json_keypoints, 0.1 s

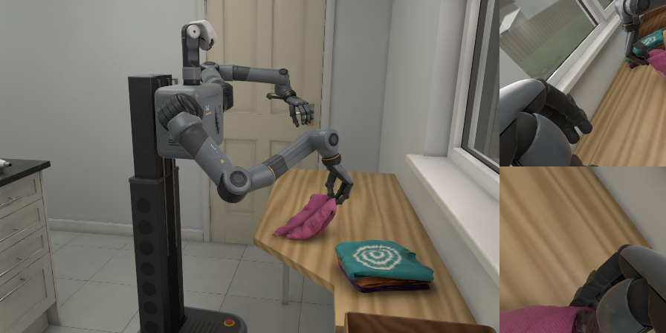R 570 -30 121, -28 -11 -95, 88 36 -30, 0, tips 14 45 121, 24 56 125, 6 58 126, -13 49 121. L 391 452 307, 25 -23 -94, -69 64 -34, 35, tips 16 -21 124, 26 -73 125, 6 -73 125, -15 -73 121. Base. Camera 626 -1461 614, -23 94 -26, 97 24 0
{"right": {"points": [604.2, -16.7, 235.3, 561.4, -33.9, 124.1, 579.0, -26.7, 118.0], "thumb": [13.6, 44.5, 120.6], "index": [24.2, 55.6, 125.1], "middle": [5.6, 58.3, 126.0], "ring": [-12.7, 49.1, 121.3]}, "left": {"points": [361.0, 480.0, 420.3, 372.2, 470.1, 298.1, 410.3, 434.8, 316.9], "thumb": [16.4, -21.1, 123.6], "index": [25.9, -73.1, 124.7], "middle": [5.6, -72.7, 124.5], "ring": [-14.9, -73.3, 120.9]}, "base": [0.0, 0.0, 0.000]}

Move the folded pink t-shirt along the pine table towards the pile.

{"right": {"points": [608.1, -14.9, 230.7, 564.2, -32.4, 119.9, 581.8, -25.3, 113.6], "thumb": [22.3, 74.8, 103.1], "index": [22.4, 30.5, 112.5], "middle": [5.6, 43.3, 118.5], "ring": [-12.8, 48.8, 121.1]}, "left": {"points": [361.1, 479.9, 420.3, 372.3, 469.9, 298.0, 410.4, 434.6, 316.9], "thumb": [16.5, -21.2, 123.7], "index": [25.7, -72.6, 124.7], "middle": [5.6, -72.2, 124.5], "ring": [-14.8, -73.2, 120.9]}}
